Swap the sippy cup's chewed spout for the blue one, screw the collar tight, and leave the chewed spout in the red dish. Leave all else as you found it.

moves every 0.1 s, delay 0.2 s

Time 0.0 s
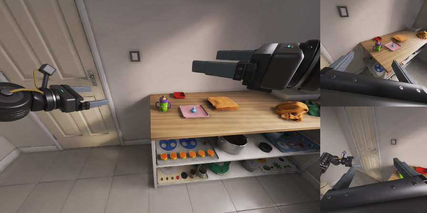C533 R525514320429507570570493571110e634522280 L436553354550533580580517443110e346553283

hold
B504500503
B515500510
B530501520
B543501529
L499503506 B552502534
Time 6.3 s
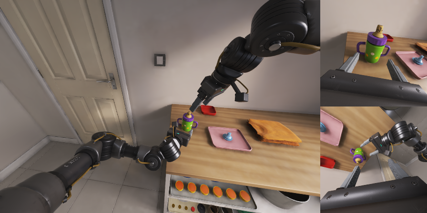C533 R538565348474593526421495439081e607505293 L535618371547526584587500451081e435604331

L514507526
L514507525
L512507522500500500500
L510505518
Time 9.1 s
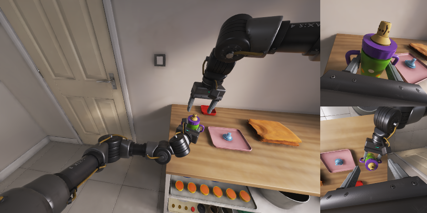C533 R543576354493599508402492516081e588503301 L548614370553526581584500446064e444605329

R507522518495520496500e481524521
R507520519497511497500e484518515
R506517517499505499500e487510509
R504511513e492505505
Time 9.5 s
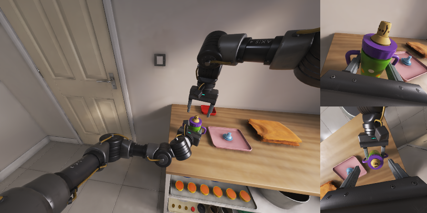C533 R546585361500600500411500545081e579510308 L549614368553526581584500445064e444605329

R503507508
hold
R501501501500500500500
hold
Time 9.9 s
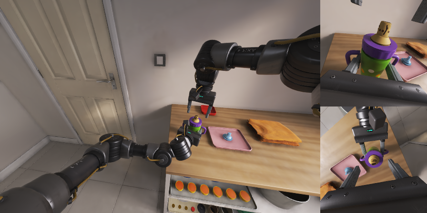C533 R547588365500600500411500546081e577512310 L549614368553526581583500445064e444605329

hold
hold
hold
R499508500500495500500
R499517500500491500500
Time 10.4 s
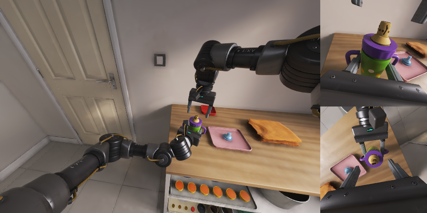C533 R547588365500600500411500546081e577512310 L549614368553526581584500445064e444605329

R500525500500489500500
R500528500500490500500
R500525500500494500500
R499517500
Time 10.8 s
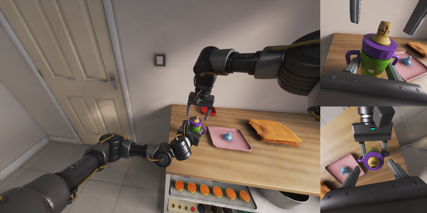C533 R547594365500600500407500537081e578515312 L549614368553526581584500445064e444605329

R499508500
hold
hold
R500499499500500500469
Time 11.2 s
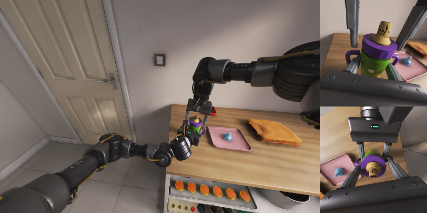C533 R547602366500600500405500532081e579520314 L549614368553526581584500445064e444605329

hold
hold
R500500500
R500500500500496500500
R500500500500478500500 L500499499500502500500
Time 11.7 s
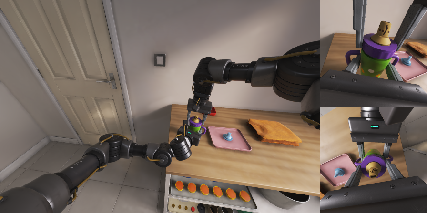C533 R547602365500600500405500532066e579520314 L549614368553526581584500445064e444605329

R500500500501458500500e495488495 L501499499500504500500
R500500500501447500500 L500499499500506500500
R499499499501445499500 L500499498500505499500
R499499500500445500500e497496498 L500499499500505499500
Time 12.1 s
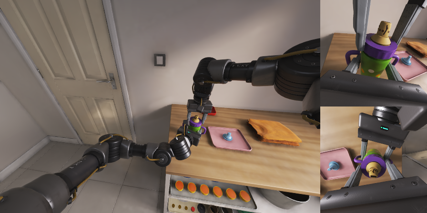C533 R547602365500600500400500493066e578516312 L549614368555526579582500443064e442607329

R500500500500445500500e500501501 L500500499500504500500
R500500500500445500500e502502501 L501500499500504500500
R500500500500445500500 L501499499500504499500e494505497
R499500500500445500500e500500500 L500499499500505500500
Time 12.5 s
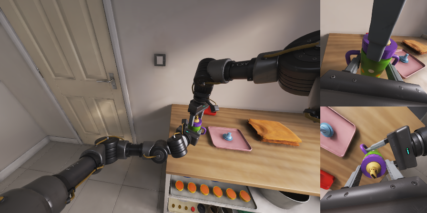C533 R547602365500600500435500424066e577515312 L549614368560526575578500437064e439608328

R499499500500445500500 L500499499500505500500
R500500500500446500500e501501500 L500499499500504500500
R500500500500446500500e502502500 L501500499500504499500
R500500500500445501500 L501499499500504499500
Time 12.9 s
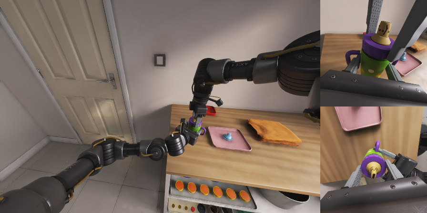C533 R547602365500600500509500400066e577515311 L549615368565526571574500432064e436610327

R500500500500446501500e501499500 L500499500500504500500
R499499500500446500500e502503501 L500499499500504500500
R500500500500446500500 L500499500500504500500
R500500500500445500500e500499499 L501500500500504500500
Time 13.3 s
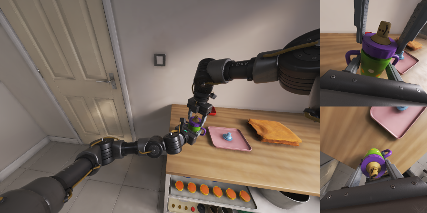C533 R547602365500600500577500436066e577515312 L549615368569526567570500428064e434609327

R500499500500445500500e502501500 L500499500500504500500
R500500499500446500500 L500499499500504500500
R500500500500445501500e501499499 L500499499500505500500
R500500500500446500500e502502500 L500499499500505499500
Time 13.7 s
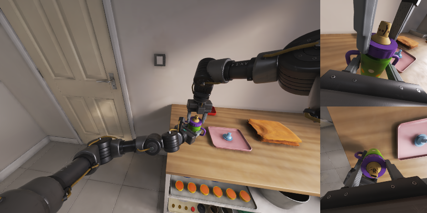C533 R547602366500600500599500510066e576514311 L549614368573526563566500425064e432608328

R500500500500445500500 L500499499500504499500
R500500500500445500500e500499500 L500499500500504499500
R500499500500445500500e502502501 L500499499500504500500
R500500500500445500500 L500499499500504500500
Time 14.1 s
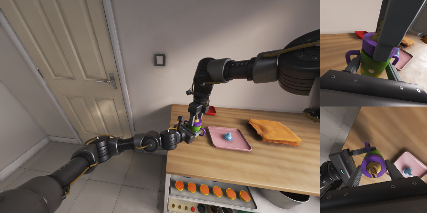C533 R547601365500600500563500578066e576514311 L550614367577526558561500420064e430607328

R500500500500445500500e500499499 L500500499500504500500
R500499500500446500500e502502501 L500499499501504499500
R500500500500446500500 L500499499500504500500
R501500500500445500500 L500499499500504500500
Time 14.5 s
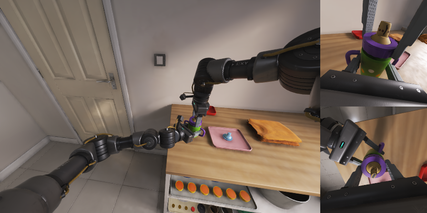C533 R547601365500600500488500599066e577514311 L550614367580526554556500417064e428606329

R500500500500448500510 L500499499500504500500
R500500499500468500500 L500499499500503499500
R500500500500488500500
L500500500500500500500
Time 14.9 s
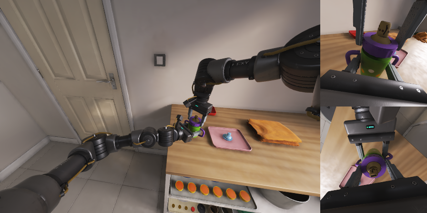C533 R547602366500600500424500565071e575511310 L550614367583526549551500414064e427605330

R500500500500504500500
R500499499500522500500 L499500500500498500500
R500499499500542500500 L499500500500497500500
R500500500500552500500 L500500500500496500500
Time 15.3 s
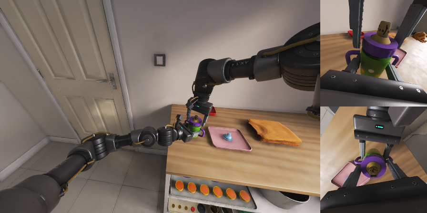C533 R547602365500600500423500564076e575511310 L550614367583526549551500414064e427605330

R500500500500554500500 L500500500500496500500
R500500500500554499500 L500500500500496500500
R500500500500554500500 L500499500500496500500
R500500500500554500500 L500499500500495500500
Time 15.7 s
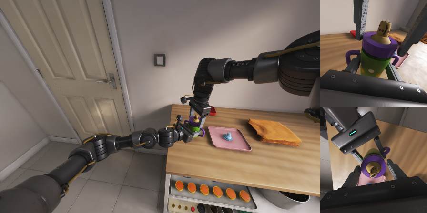C533 R547601365500600500480500598076e577515312 L550615367581526553555499417064e428606329

R500500500500555500500e502506502 L500500500501495500500
R500500499500555500500e499500500 L500500500501496500500
R499499499500554500500 L499499500500496500500
R499499499500554500500e500499500 L499499500500496500500
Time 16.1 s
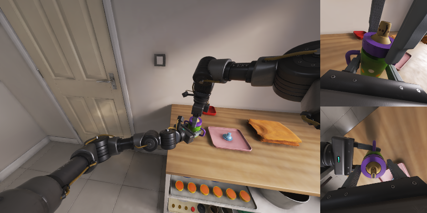C533 R547601366500600500564500577076e579519313 L550614367577525559561500421064e430608328

R500500500500555500500e499499500 L500499500500496500500
R500500500500555500500e499499500 L500500500500496500500
R500500500500555500500e500500500 L500500500500496500500
R500500500500554500500e500500500 L499500500500496500500
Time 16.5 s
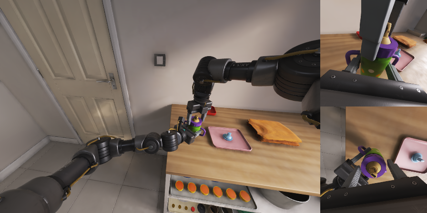C533 R547601365500600500600500509076e579519313 L549614368573526563565500424064e432609328

R500500500500554500500e500500500 L499499500500495500500
R500500500500555500500e500501501 L500499500500496500500
R500499500500555500500e500500500 L500499500500496500500
R500500499500554500500e500499500 L499500501500496500500
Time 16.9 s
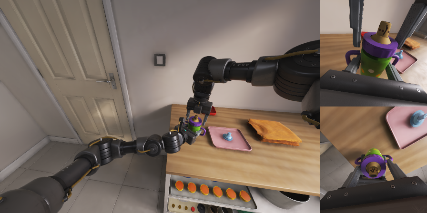C533 R547601366500600500577500436076e579519313 L549614368569526568570500429064e435610327

R500500499500555500500e499499500 L500500500500496500500
R500499500500555500500e499499500 L499500500500495500500
R500499500500555500500e499499500 L500499500501495500500
R500500500500554500500e499499500 L500499500501496500500
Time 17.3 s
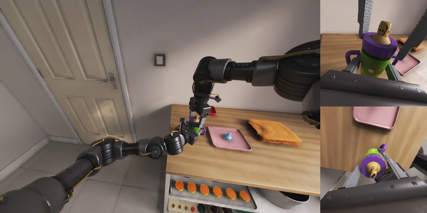C533 R547601365500600500508500400076e579519313 L549614368565526571574500433064e437610327

R500500499500555500500e499499500 L500500500500496500500
R500500499500554500500e500501501 L499500500500496500500
R500499500500554500500e500501501 L499499500500496500500
R500500500500555500500e499500500 L500499500500496500500
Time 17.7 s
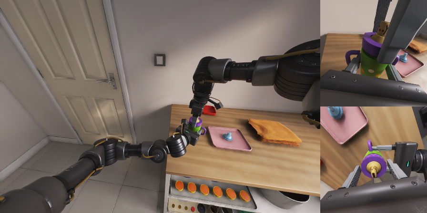C533 R547601366500600500443500418076e579519313 L549614368561526575578500437064e439609327

R500500500500555500500e500501500 L500499500500496500500
R500500499500555500500 L499499500500496500500
R500500500500551500500e503506502 L499500500500496500500
R500500500500532500500
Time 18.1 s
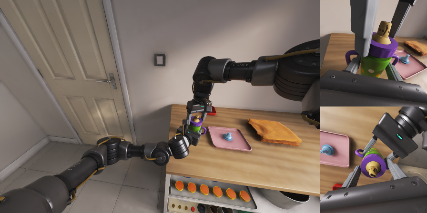C533 R547601365500600500401500483076e579519313 L549614368557526578581500442064e442608328

R500499500500513500500
hold
R500500499500500500474 L500499500
hold
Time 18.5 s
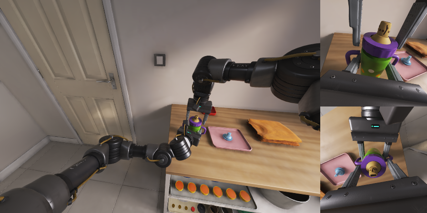C533 R547601366500600500405500532076e580521314 L549614368554526580583500444064e444607328

hold
hold
hold
hold
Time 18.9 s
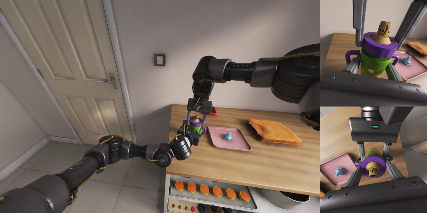C533 R547601365500600500405500532066e580521314 L549614368554526580583500444064e444607328

hold
R500500500
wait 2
R500500500500478500500 L500499499500501500500
R500499500500456500500e496490496 L500499499500503500500
R500499500500446500500 L500499499500505499500
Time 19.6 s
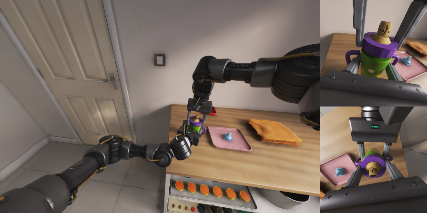C533 R547601365500600500404500529066e580521314 L549614368554526580583500444064e444607328

R499499499500445500500 L500500499500505499500
R499499500500445500500e493487494 L500500499500505500500
R500499500500446500500e495490495 L500500499500505500500
R500499500500446500500e498495497 L501499499500505500500
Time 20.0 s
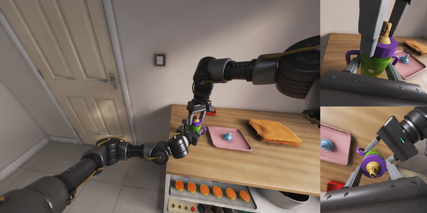C533 R547601365500600500411500454066e578517312 L549614368559526577579500439064e441609327

R500499500500445500500e500500500 L500500499500504500500
R500499500500445500500e500500500 L500500499500505500500
R500499500500445500500e500499499 L500500499500505500500
R500498500501445500500e500499500 L501500500500505500500
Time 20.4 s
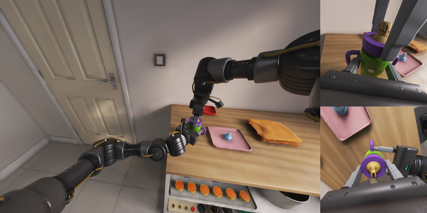C533 R547601365500600500480500402066e577515311 L549614368564526572575500433064e437610327

R500498500501446500500e500499500 L500500499501504500500
R499499500500445500500e499500500 L500500499500504500500
R500498500500445500500e499499500 L500500499500505500500
R500498500500445500500e499499499 L500500499500505500500e494501499
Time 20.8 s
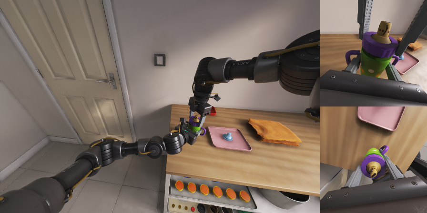C533 R547601365500600500555500416066e577514311 L549614368569526568570500429064e434610327

R500498500500445500500e500499499 L501500499500505500500
R500498500500446500500e499499499 L501500499500505500500
R500498500501446500500e500498499 L500500500500505500500
R500498500501445500500e500498499 L500501500500505500500
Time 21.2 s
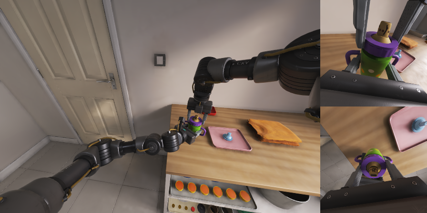C533 R547601365500600499598500480066e577514311 L550614368574526563565500424064e432610327

R500498500500445500500e500500500 L500500499500504500500
R500498500500445500500e500500500 L500500499500504500500
R500498500500445500500e500499499 L500501499500505500500
R500498500500445500500e500498499 L500501499500505500500
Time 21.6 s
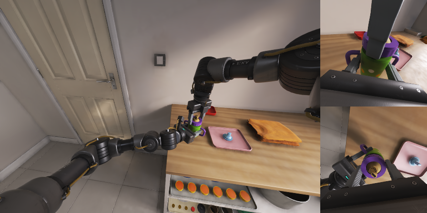C533 R547601365500600500583500556066e577514311 L550614367577526558560500420064e430609328

R500498500500445500500e500499499 L500501499500504500500
R500498500500446500500e500499499 L500501499500504500500
R500498500500445500500e500499499 L500501499500505500500
R500497500500446500500 L500500499500505500500
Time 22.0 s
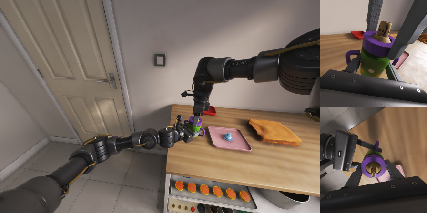C533 R547600365500600500518500598066e576514311 L550614367581525553554500416064e429607328

R500498500500445500500 L500501499500505500500
R500497500500445500500 L500501499500505500500
R500497500500449500500 L500501499500504500500
R500497500500468500500
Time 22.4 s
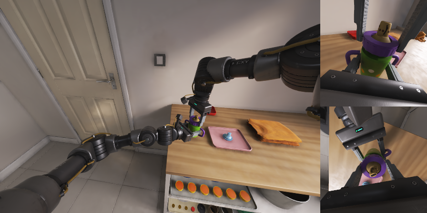C533 R547600365500600500442500582066e574511310 L550614367585525546548500412064e427605329

R500499500500488500500 L500500500500501500500
R500500499500498500500
hold
hold
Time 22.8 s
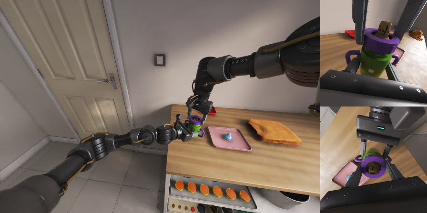C533 R547600366500600500422500562066e573509309 L550614367586526544546500411064e427605330

R500495500
R500489499
R501479498500501500500
R502473494500503500500
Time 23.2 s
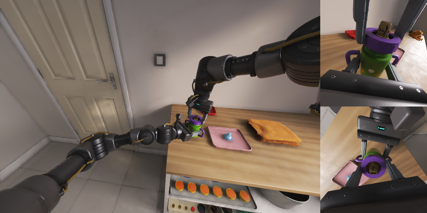C533 R547597365500600500422500562066e573508308 L550614367586526544546500411064e426605329

R506476483500510500500
R512485470500517500500 L500500499
R517495458500524500500
R520503451500530501500
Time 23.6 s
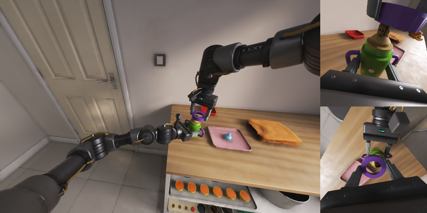C533 R548589361500600500428500570066e575503304 L550614367586526544546500411064e427605330

R519514452499532501500
R517524458499533500500
R514539466499534500500
R510550474500535500500
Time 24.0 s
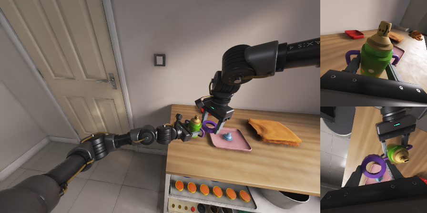C533 R557594340500600501469500595066e597502296 L550614367586526544546500411064e426605330

R508556478500533500500e518532514
R507554482500529500500e512532515
R505549487500520500500e508532515
R503544492500512500500e507535515
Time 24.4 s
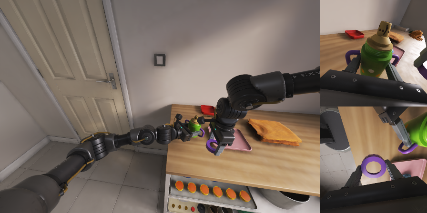C533 R561616330500600500516500599066e606515301 L550614367586526544546500411064e426605329

R501536496e508535513
R500527499
R500515500
R500507500500500500514
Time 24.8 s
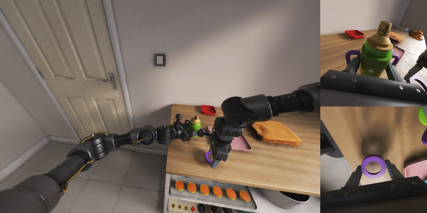C533 R561631328500600500526500597066e608528306 L550614367586526544546500411064e426605329

hold
hold
hold
hold
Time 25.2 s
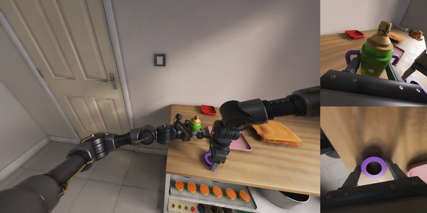C533 R562633328500600500526500597080e608530307 L550614367586526544546500411064e427605330

hold
R500494500
R499487500501501501484
R499474503503502503500
R499465507506505505460
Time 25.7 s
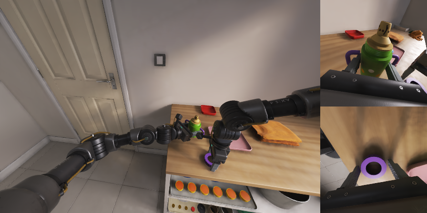C533 R562632328500600500526500597080e609528306 L550614367586526544546500411064e426605329

R499457514511509510500
R498454520515513514468
R498453524517515518500e538492463
R497453526518515521500e538499462
